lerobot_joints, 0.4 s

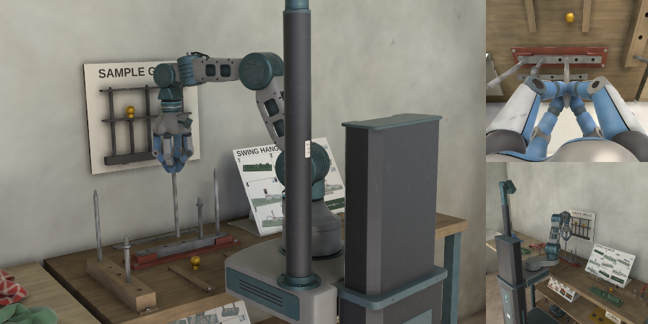R joints 39 -60 17 82 -2 81 -17, 561 46 269, 0 0 -100, 77 64 0, 5, tips 0 -11 157, 11 0 157, 0 13 157, -13 0 157. Torso joints 590. Base. Camera -860 964 600, 76 -63 -19, -64 -77 -2
{"j1.pos": 38.8, "j2.pos": -60.3, "j3.pos": 17.2, "j4.pos": 82.0, "j5.pos": -1.6, "j6.pos": 80.7, "j7.pos": -16.5, "grip.pos": 3, "thumb_x.pos": 0.0, "thumb_y.pos": -11.1, "thumb_z.pos": 156.5, "index_x.pos": 11.0, "index_y.pos": 0.0, "index_z.pos": 156.8, "middle_x.pos": 0.0, "middle_y.pos": 12.6, "middle_z.pos": 157.4, "ring_x.pos": -13.2, "ring_y.pos": 0.0, "ring_z.pos": 157.5, "t1.pos": 589.8, "forward.pos": 0.0, "left.pos": 0.0, "turn_left.pos": 0.0}

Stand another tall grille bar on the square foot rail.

{"j1.pos": 41.0, "j2.pos": -59.8, "j3.pos": 17.6, "j4.pos": 83.8, "j5.pos": -0.4, "j6.pos": 78.6, "j7.pos": -20.4, "grip.pos": 0, "thumb_x.pos": 0.0, "thumb_y.pos": 13.0, "thumb_z.pos": 140.6, "index_x.pos": -21.1, "index_y.pos": 0.0, "index_z.pos": 131.7, "middle_x.pos": 0.0, "middle_y.pos": -25.3, "middle_z.pos": 128.4, "ring_x.pos": 22.6, "ring_y.pos": 0.0, "ring_z.pos": 129.4, "t1.pos": 589.9, "forward.pos": 0.0, "left.pos": 0.0, "turn_left.pos": 0.0}
